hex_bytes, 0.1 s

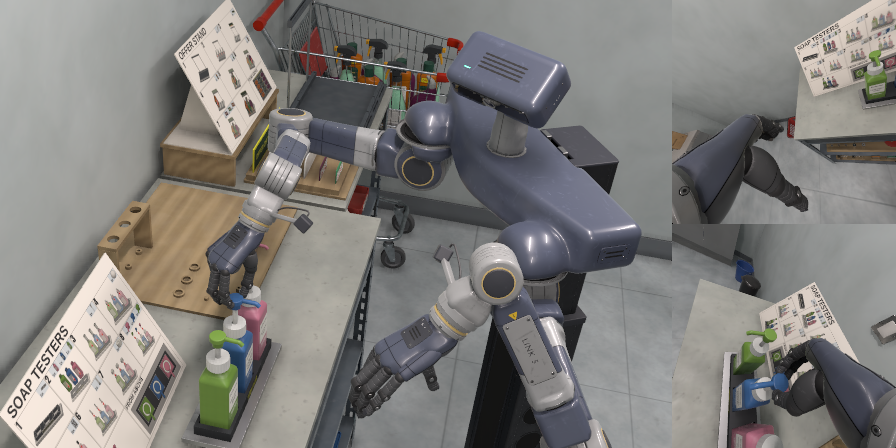R -119 1037 1238, 1 100 -2, -72 -1 -69, 21, tips 14 28 124, 23 64 125, 6 64 125, -10 43 56, -22 42 51. L 143 905 889, 0 100 0, 96 0 29, 96, tips 15 12 123, 21 -106 124, 4 -106 125, -13 -107 122, -28 -104 102. Base. Camera 1286, 4 57 82, 100 -6 0

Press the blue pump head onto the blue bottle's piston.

8007FF826800800800EF980081A7F38007F3800800800800800800800800800800800800800800800800000800800800800800800800800800800800800800800800800800800
